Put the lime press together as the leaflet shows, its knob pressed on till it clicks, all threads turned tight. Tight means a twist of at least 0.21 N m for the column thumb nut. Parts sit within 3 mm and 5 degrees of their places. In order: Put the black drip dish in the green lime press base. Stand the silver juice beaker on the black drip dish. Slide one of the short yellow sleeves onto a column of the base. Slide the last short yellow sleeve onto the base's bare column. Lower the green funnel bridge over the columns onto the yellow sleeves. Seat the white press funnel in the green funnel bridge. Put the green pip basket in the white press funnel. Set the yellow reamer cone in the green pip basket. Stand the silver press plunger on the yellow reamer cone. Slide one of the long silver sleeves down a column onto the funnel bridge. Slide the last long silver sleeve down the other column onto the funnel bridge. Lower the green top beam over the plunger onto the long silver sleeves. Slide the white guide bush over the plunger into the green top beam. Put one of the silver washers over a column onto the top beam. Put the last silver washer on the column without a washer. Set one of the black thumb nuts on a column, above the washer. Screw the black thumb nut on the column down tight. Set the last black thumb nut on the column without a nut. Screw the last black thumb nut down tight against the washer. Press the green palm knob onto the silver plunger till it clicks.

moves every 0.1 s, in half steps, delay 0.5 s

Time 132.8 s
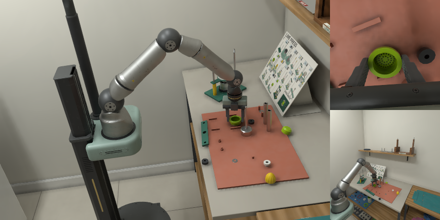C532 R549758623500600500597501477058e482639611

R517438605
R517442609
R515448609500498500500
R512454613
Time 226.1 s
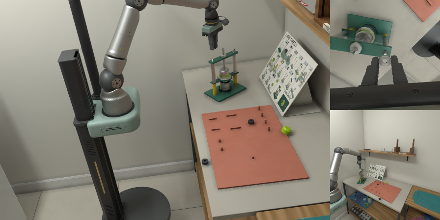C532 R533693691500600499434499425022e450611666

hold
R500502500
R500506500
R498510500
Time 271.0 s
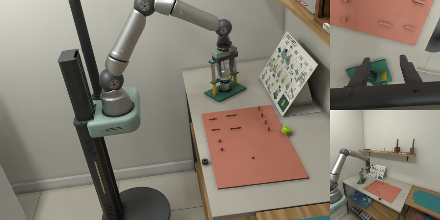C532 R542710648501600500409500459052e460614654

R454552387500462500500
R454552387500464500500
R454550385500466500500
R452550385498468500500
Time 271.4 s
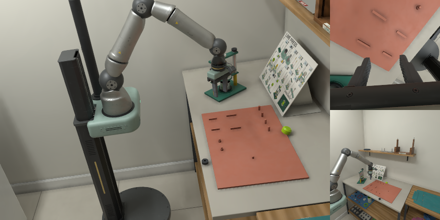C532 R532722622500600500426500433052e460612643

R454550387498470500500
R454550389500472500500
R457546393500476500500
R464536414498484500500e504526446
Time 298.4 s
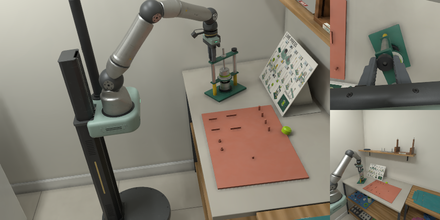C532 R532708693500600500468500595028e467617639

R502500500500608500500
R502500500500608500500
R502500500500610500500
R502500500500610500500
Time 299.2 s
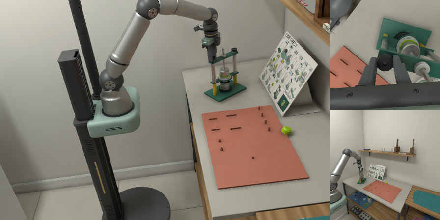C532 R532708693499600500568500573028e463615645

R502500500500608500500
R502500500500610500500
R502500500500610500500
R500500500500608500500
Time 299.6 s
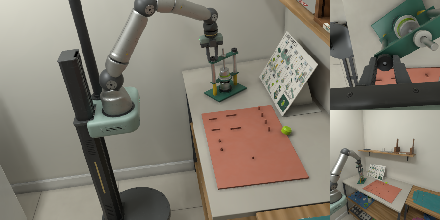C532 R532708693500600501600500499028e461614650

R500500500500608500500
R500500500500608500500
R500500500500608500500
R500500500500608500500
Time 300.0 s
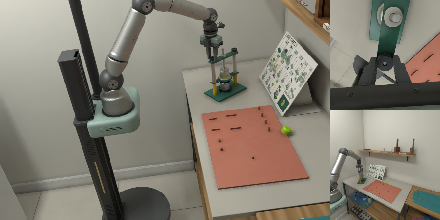C532 R532708693500600501567500426028e458613655

R500500500500608500500
R500500500500610500500
R500500500500610500500
R500500500500608500500
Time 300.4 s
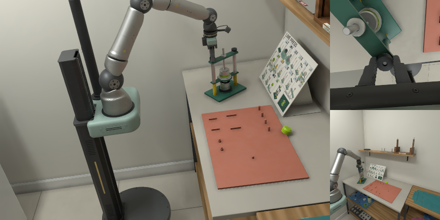C532 R532708693501600500491500400028e456612660

R500500500500608500500
R500500500500608500500
R500500500500608500500
R500500500500610500500
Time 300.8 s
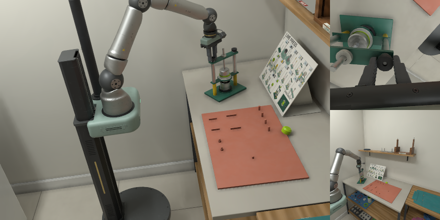C532 R532708693501600500420500440028e454613664

R500500500500602500500
R502500500500562500500
R502500500500522500500
hold
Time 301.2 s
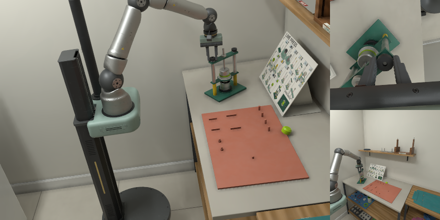C532 R532708693500600499402500518028e452613669

hold
R502500500500470500512
R502500500500440500500
R500500500500414500500
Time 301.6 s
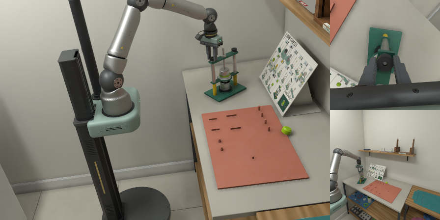C532 R532708693500600499428501570028e451614674

R500500498500396500500
R500500498500390502500
R500500500500390502500
R500500502500388500500
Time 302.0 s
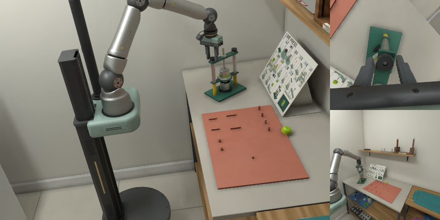C532 R532708693500600499419500559040e451614673

R500500500500388500500
R500500500500390500500
R500500500500388500500
R500500500500388500500
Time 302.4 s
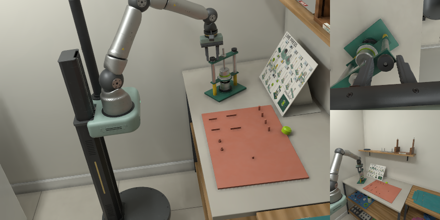C532 R532708693500600499401500486040e453613669

R500500500500390500500
R500500500500390500500
R500500500500388500500
R500500500500388500500
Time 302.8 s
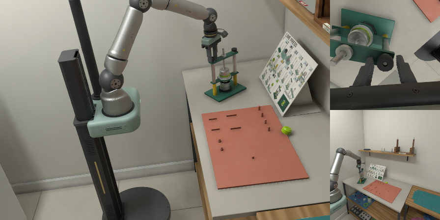C532 R532708693501600500446500416040e454613664

R500500500500390500500
R500500500500390500500
R500500500500388500500
R500500500500388500500
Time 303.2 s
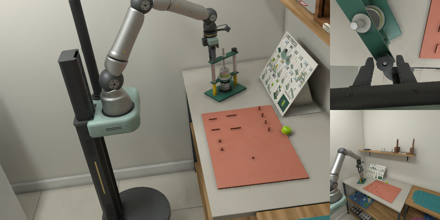C532 R532708693501600500527500404040e456612659

R500500500500390500500
R500500500500390500500
R500500500500388500500
R500500500500388500500
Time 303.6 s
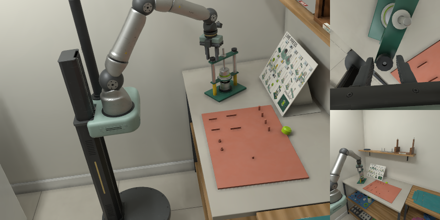C532 R532708693500600501590500457040e459613654

R500502500500388500500
R500500500500390500500
R500500500500390500500
R500500500500388500500
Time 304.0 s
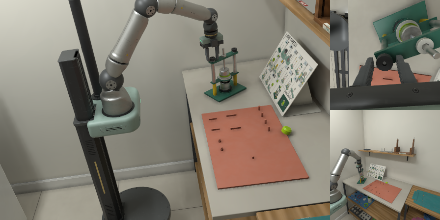C532 R532708693500600501592500539040e461614649

R500500500500396500500e509506481
R500500500500436500500
R498500500500478500500
R500500500
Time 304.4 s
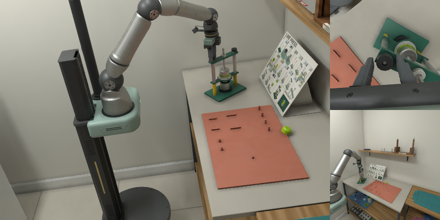C532 R532708693499600500531500595040e464616643

R500500500
R500500500500502500480
hold
hold
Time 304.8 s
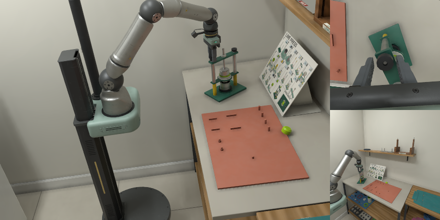C532 R532708693499600500472500596040e467617640

hold
R500500500500508500500
R498500500500548500500
R498500500500592500500
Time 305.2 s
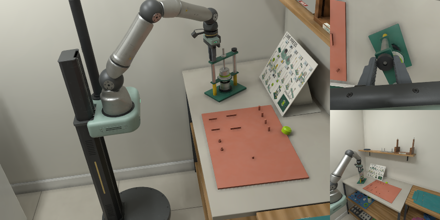C532 R532708693499600500472500596029e467617640

R498500500500612500500
R498500500500616500500
R498500500500616500500
R498500500500616500500
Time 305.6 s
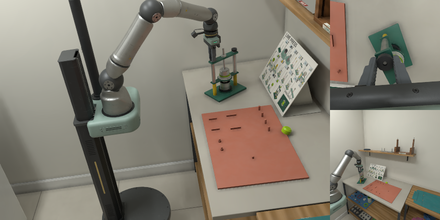C532 R532708693499600500479500598028e467617640

R498500500500616500500
R498500500500616500500
R498500500500616500500
R500500500500616500500
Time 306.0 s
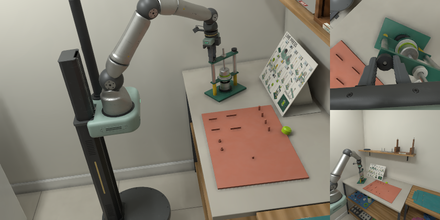C532 R532708693499600500559500581028e464615645

R500500500500616500500
R500500500500616500500
R500500500500616500500
R500500500500616500500
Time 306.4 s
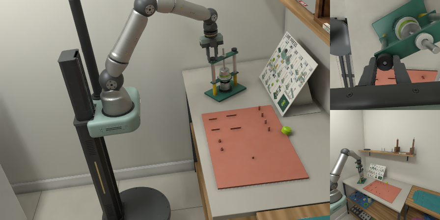C532 R532708693500600501600500506028e460613650

R500500500500616500500
R500500500500614500500
R500500500500614500500
R500500500500616500500
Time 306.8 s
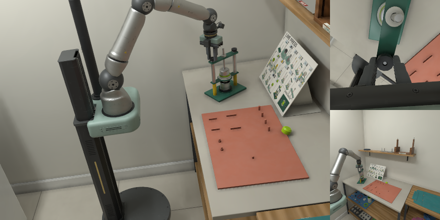C532 R532708693500600501568500427028e458612655

R500500500500616500500
R500500498500616500500
R500500498500616500500
R500500498500612500500
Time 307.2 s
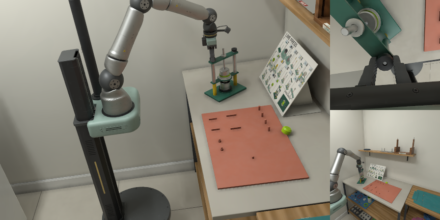C532 R532708693501600500487500401028e455612660

R500500498500596500500
R500500498500578500500
R500500498500570500500
R498500500500564500500
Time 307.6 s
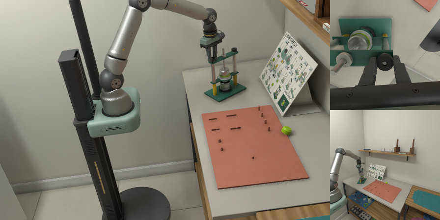C532 R532708693500600500415500447028e454613665

R500500502500540500500
R500500500
hold
hold
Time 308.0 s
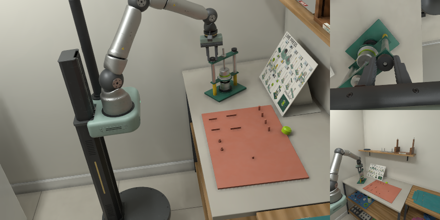C532 R532708693500600499401500511029e452613670

R500500500500522500500
R500500500500542500500
R500500502500548500500
R500500500500546500500
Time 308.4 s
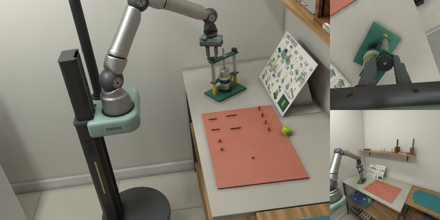C532 R532708693500600500406500534029e452614672

R500500498500530500500
hold
R500500500
hold
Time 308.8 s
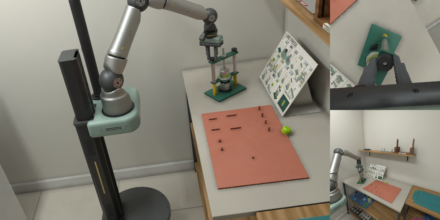C532 R532708693500600500414500551029e451614672

R500500500500502500535
hold
hold
hold
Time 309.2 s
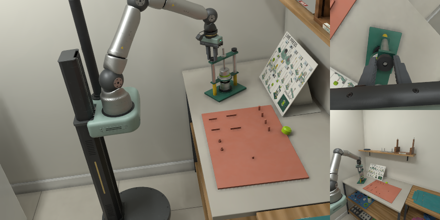C532 R532708693499600500424500565029e451614674

R500496500
R502474498500496498500
R506450494500492498500
R520446473500484498500
R540458447500474496500
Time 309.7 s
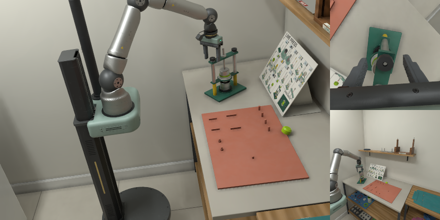C532 R532708693499600500425500566064e451614674

R561478420499460492500
R571498401497448488500
R575522395495438486500
R573542395495430486500
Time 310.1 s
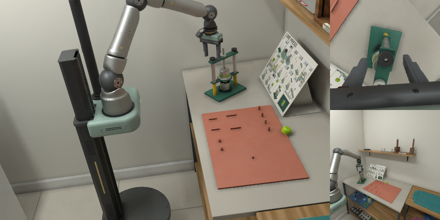C532 R532703692500600500423501564064e449613672

R567556399493426486500
R564562403489424485500
R560566408487424483500
R558568410485424483500
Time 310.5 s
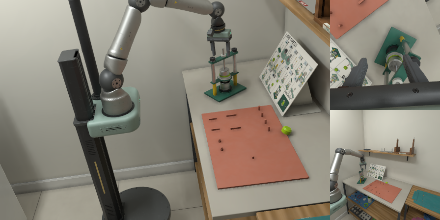C532 R544697676506600500408506539064e454613665

R556568410483424483500
R556568410481426483500
R558570408479426481500
R560572406477428482500
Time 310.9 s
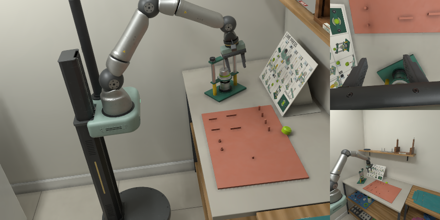C532 R559708654517599500403516484064e465618655

R560572404475432484500
R560572404475436486500
R558572406477444486500
R554568412481454487500
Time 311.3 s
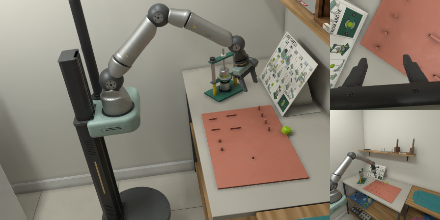C532 R572723633528596501430521432064e476625642

R541554431485468491500
R531540452490480495500
R516520477496490496500
hold
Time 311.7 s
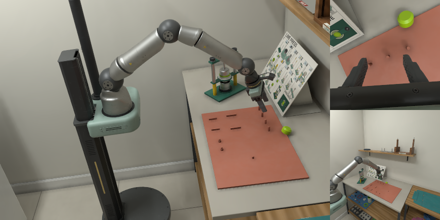C532 R585739612539592501476511404064e485639623

hold
hold
hold
R500500500
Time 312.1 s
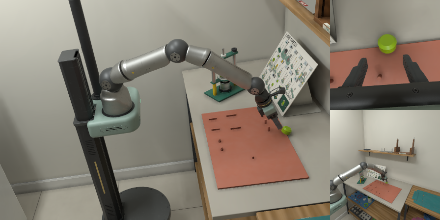C532 R594751596544590502502501400064e490655610

R510510499
R530528500498500500500
R540538501
R538536503
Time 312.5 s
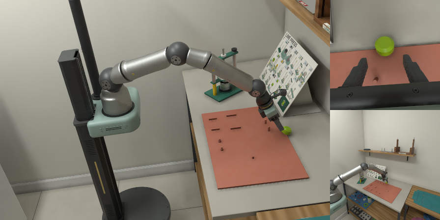C532 R595752595545589502503501400064e491656609

R528528502
R520520501
R512510501
R506504500
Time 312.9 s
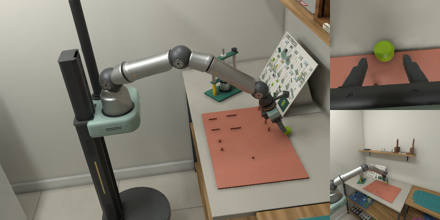C532 R599756595545590501503500400064e493660610

hold
hold
hold
hold
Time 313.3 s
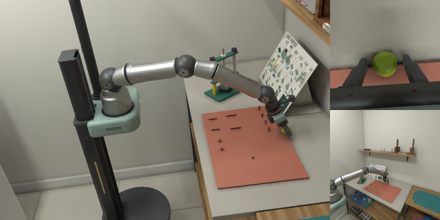C532 R605761596545590501503500400064e497672611

R500500500500500500460
R500500502500500500460
R500500502500500500460
R500500500500500500490
R500494498500498500490
R498470498502494498490
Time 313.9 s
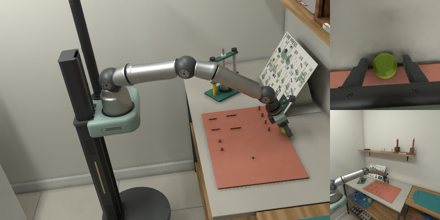C532 R605762596545589501503500400064e497674612

R492446497506486494500
R473442488509468483500
R456454477514452473500
R444482472516446465500
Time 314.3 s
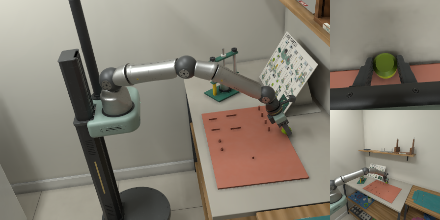C532 R605762596545589501503500400041e497674612

R442508474513446461500
R455530481512458465500
R471538486508474473500
R486528495503488486500
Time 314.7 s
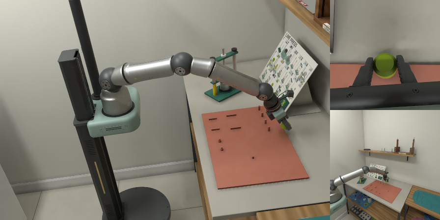C532 R602753595549586510516502401041e492665604

hold
hold
hold
hold
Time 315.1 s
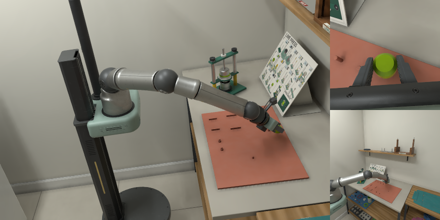C532 R591753589561570538551502414041e475672575

R500504500
R500506500
R500508500
R500508500
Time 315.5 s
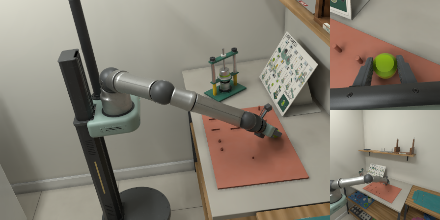C532 R589756589563565542556499417041e472678570

R500508500500500502500
R500508500
R500508500
R500508500
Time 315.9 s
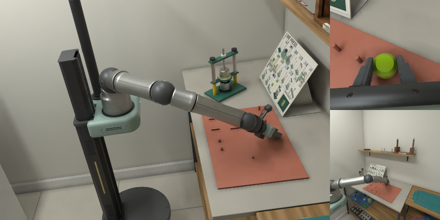C532 R589757589563565542556500417041e472678570

R500508500
R500508500
hold
R500502500
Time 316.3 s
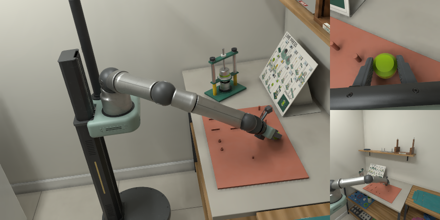C532 R589759589562566542556500417041e472679571

hold
hold
R500502500500500500523
hold
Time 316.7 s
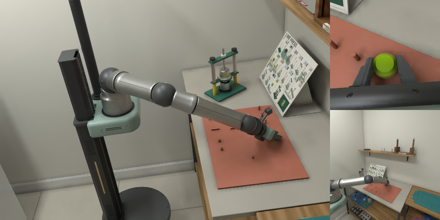C532 R589760589562566542556500417041e472680570

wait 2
R496486496500500502500
R485464491
R481454489497510518500
R485464493491528543500
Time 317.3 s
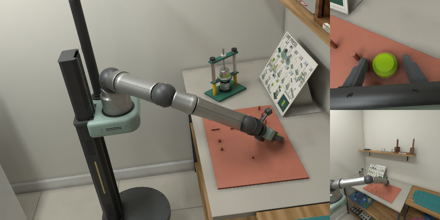C532 R589761589563566542556500417064e472681570

R496474500486540557500
R500476498482546559500
R502476498478548554500
R504474504475546548500
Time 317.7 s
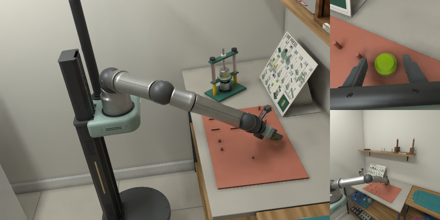C532 R587756587561567542555502416064e471677570

R504478506478536536500
R504488504487518517500
hold
hold
